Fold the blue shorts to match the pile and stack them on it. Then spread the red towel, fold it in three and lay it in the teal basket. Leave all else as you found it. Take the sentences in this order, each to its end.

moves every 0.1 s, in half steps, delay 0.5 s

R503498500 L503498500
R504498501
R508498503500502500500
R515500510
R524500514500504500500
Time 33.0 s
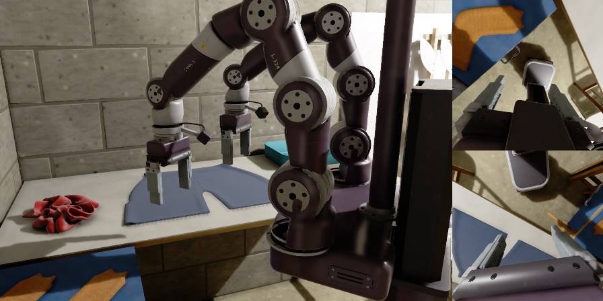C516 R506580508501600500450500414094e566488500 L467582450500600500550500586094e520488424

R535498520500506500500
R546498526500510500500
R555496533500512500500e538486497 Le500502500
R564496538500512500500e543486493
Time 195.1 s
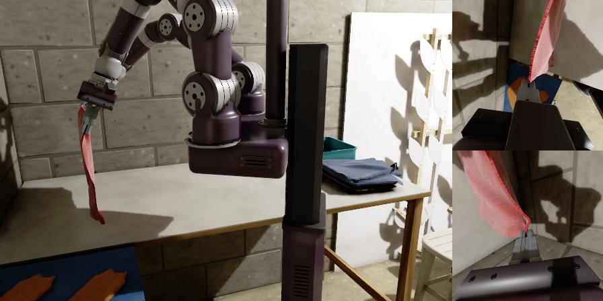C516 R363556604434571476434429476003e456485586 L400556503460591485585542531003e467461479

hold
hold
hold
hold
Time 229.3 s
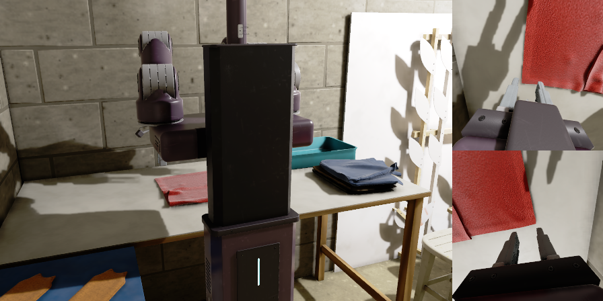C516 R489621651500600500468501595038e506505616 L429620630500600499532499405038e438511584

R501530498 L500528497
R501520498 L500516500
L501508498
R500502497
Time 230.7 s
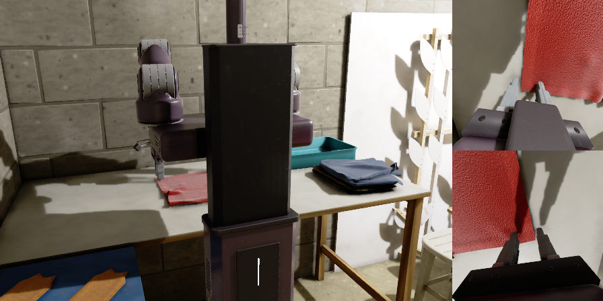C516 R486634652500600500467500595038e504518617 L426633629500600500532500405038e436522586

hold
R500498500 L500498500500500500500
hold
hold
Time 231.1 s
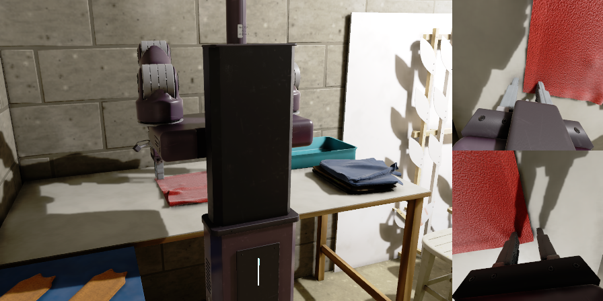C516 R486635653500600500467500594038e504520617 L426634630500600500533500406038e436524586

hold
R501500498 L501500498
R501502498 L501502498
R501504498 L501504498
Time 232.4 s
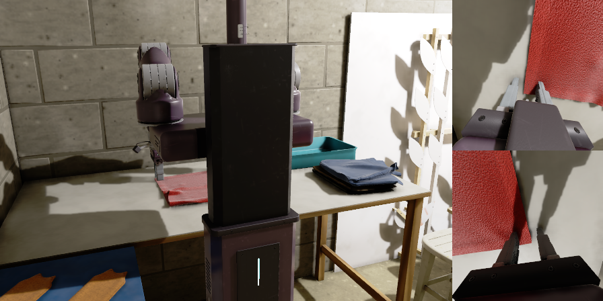C516 R486637654500600500467500594038e504523618 L425635631501600500533500406038e436526586

hold
R500504500502500501497 L501504498500500500497
hold
R500504500502500501495 L498504499500500500495
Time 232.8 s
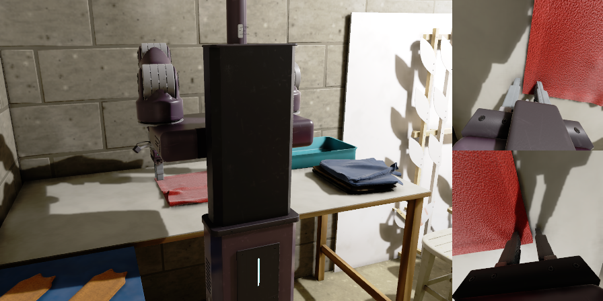C516 R486637654500600500467500594032e504523618 L425635631501600500533500406032e436526586

hold
R501504498501500498492 L501504498502500501493
hold
R501504498500500500493 L501504496500500500492
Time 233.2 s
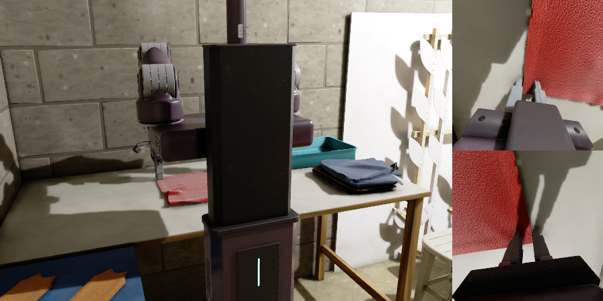C516 R486637654500600500467500594024e504523618 L425635631500600500533500406024e436526587

R501504498502500501493 L501504496500500500492
R502504497500500500495
R502504497500500500495
hold
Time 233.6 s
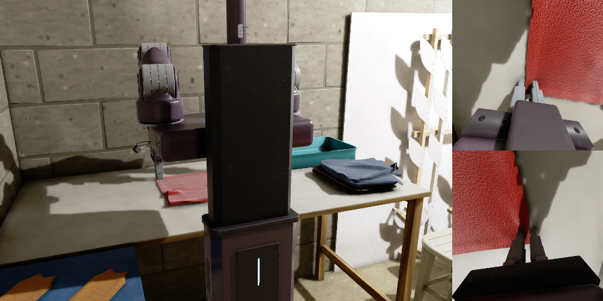C516 R486637654501600500467500594015e504523618 L425635631500600500533500406015e436526586

R502506497
hold
R502504497501500498490
hold
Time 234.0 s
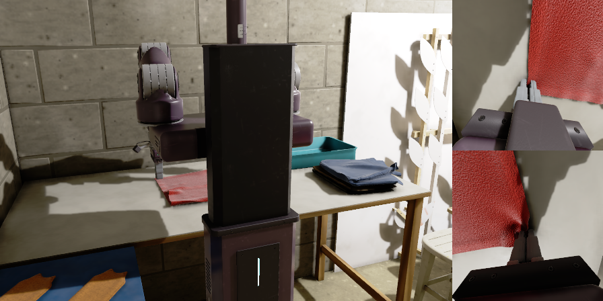C516 R486637654500600500466500594006e504522618 L425635631500600501533501406008e436526586

hold
L501506496
hold
R502504497
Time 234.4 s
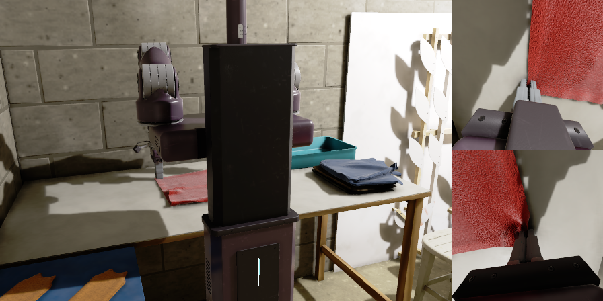C516 R486636654500600500466500594004e504522618 L425635631500600501533501406008e436526586

hold
hold
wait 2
R503504500
hold
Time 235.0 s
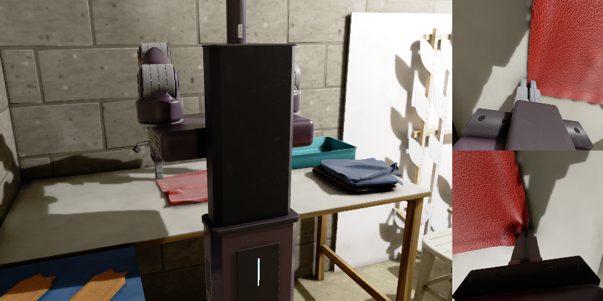C516 R486636654500600500466500594004e504522617 L425635631500600501533500406007e436526586

hold
R501504498
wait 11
L501504496
hold
hold
L501506496
hold
hold
hold
hold
hold
L501504496
hold
hold
L501506496
hold
hold
hold
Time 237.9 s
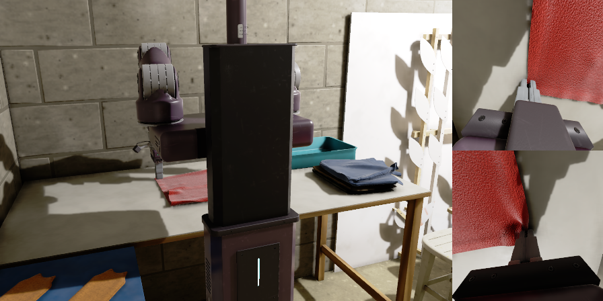C516 R486636654500600500466500594004e504522617 L425635631500600501533501406006e436526586

L501504496
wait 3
L501506496498500499500
R501504498498502499500
hold
hold
L502504494
R501502498
L501502496
hold
R502500497
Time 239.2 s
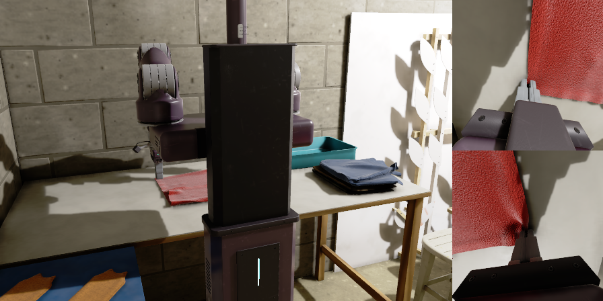C516 R486636654500600499467501594004e504522617 L425635631500600500533500406006e435526587

R502500497502500501500 L502500494
R504496495 L503496492
R503488492 L502490491
R505480491 L502480491500500500495
R506474489 L503472490
R505468487 L504468488
R507464485 L505464487
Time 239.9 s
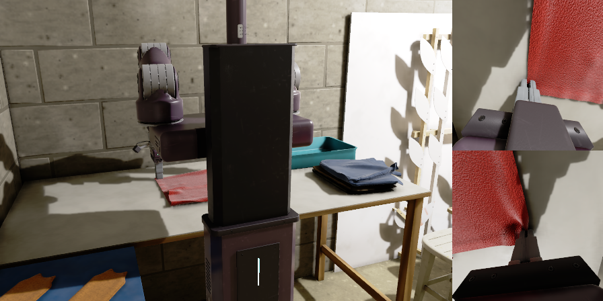C516 R486636654500600500467500594003e504521617 L425635631501600500533500406005e436525586

R508460483 L507458485
R509456479 L508456481
R510452475 L509452476
R512452469 L511452470
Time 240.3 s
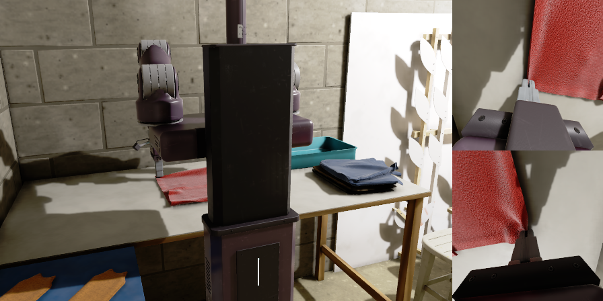C516 R487632652500600500467500594003e504515617 L426631629501600500533500406002e436519585

R513452467 L512450466
R514452463 L512452461
R514452460 L512454461
R515456458 L514456460
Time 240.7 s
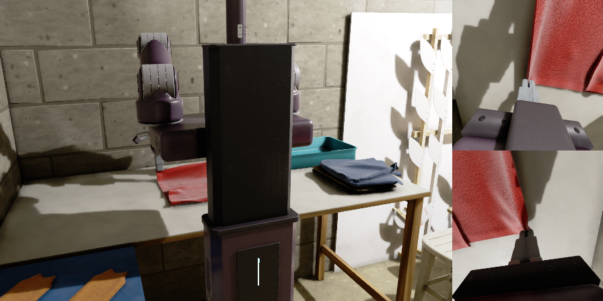C516 R488623649500600501467499594003e505505615 L427623626501600500533500406002e437509583

R516462457 L516460454
R517466452 L517466452
R518472448 L518472448
R519478446 L518478445
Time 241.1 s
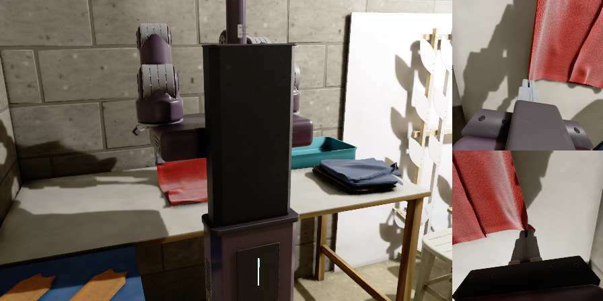C516 R491614642500600501467499594003e507493610 L430613619501600501533500406002e439498578

R519484444 L519484444
R520488442 L519488444
R520494442 L519492444
R520498442 L520498442
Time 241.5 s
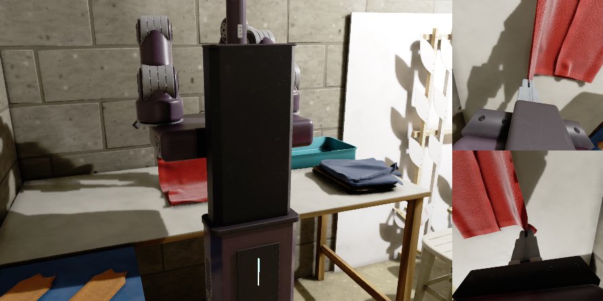C516 R494606633500600501467499594003e508484605 L433605610501600501533500406002e441489572

R520502442 L518502441
R522506443 L520506442
R520512445 L520510442
R520516445 L519514444499500502500
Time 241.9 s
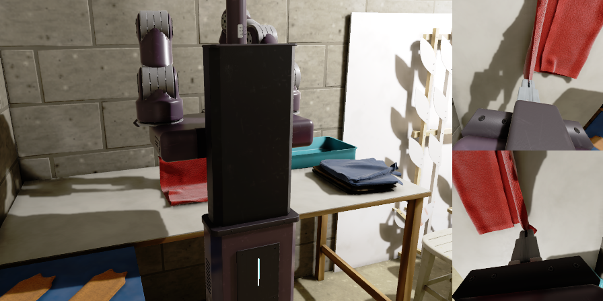C516 R498603621500600501467499594003e509479601 L437602599501600500533500406002e443483566

R519520446 L516518447
R518526448 L517524450
R518532451 L517530452
R516536454 L516536454
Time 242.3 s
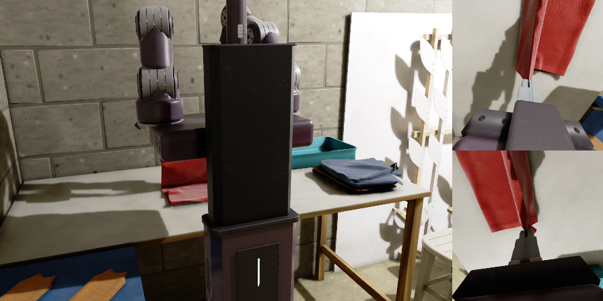C516 R502604609500600500467500594003e508478598 L441603587501600500533500406002e445481562

R515538458 L513538457
R514540460 L511540460
R513540464 L510540465
R511540470 L509538469
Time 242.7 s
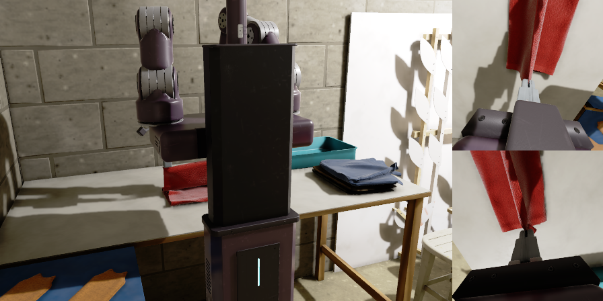C516 R505609598500600500467500594003e505482599 L445608577500600500533500406002e447483561

R509536476 L508536473
R508532481e485544513 L508532481
R507528485 L507528485
R506526489 L504524488
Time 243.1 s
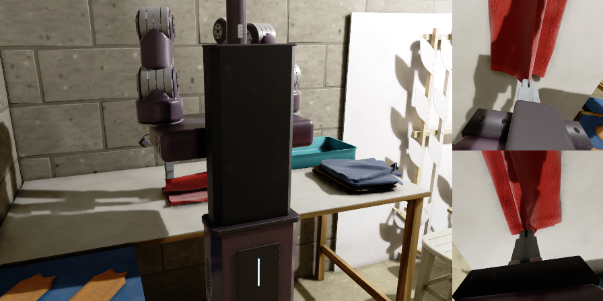C516 R508617590500600500467500594003e500492600 L447617568500600500533500406002e448491563

R505520491 L503520490
R502514491 L503514492
R502510494 L502510494
R502506497
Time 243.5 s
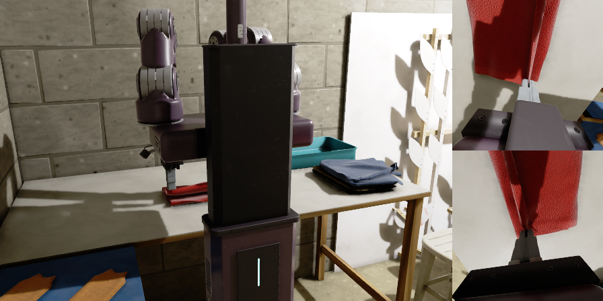C516 R510625586500600500467500594003e496502602 L449624564500600500533500406002e449498566

hold
L501500498
hold
hold
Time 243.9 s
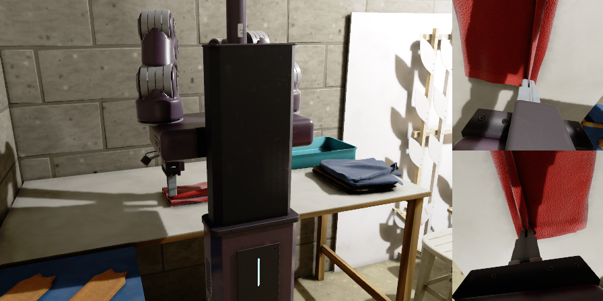C516 R510629584500600500467500594003e495506602 L450628562500600500533500406002e450502567

R502500494 L501498496
R503500492497500500500
R504498488 L502498494502502501500
R504498488500500500511 L502498494502502501512
